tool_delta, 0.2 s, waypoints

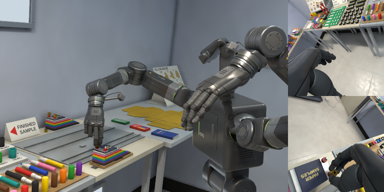R -139 464 1352, 1 100 1, 12 1 -99, 7, tips 14 35 124, 24 55 125, 7 57 125, -10 40 58, -21 40 53. L 169 202 792, 0 100 0, 95 0 31, 96, tips 15 12 123, 21 -106 124, 4 -106 125, -13 -107 122, -28 -104 102. Base. Camera 556, 2 19 98, 100 -10 0

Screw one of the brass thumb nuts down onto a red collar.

R502499500499500544493t502510497i499495498m500494497r500501499l500500499 L500500500500500500500 B500500500
